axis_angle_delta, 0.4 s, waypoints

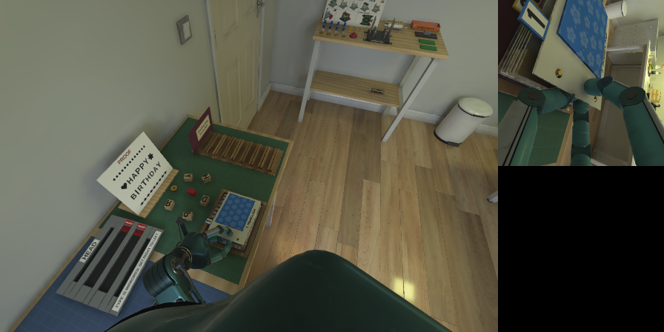R 289 -220 60, -23 -83 -51, -78 -16 61, 0, tips 0 -6 150, 11 6 153, -5 3 152. Base. Head -52 52. Camera 76 -57 737, 39 -49 -78, -78 -62 0

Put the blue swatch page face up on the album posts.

position: -0.1 0.0 -0.5; rotation: 0.98 0.20 0.00 2.4; gripper: 1.5; thumb: 0.0 -1.1 0.2; index: 0.2 0.1 0.0; middle: -1.0 0.5 0.1
base: 0.0 0.0 0.0
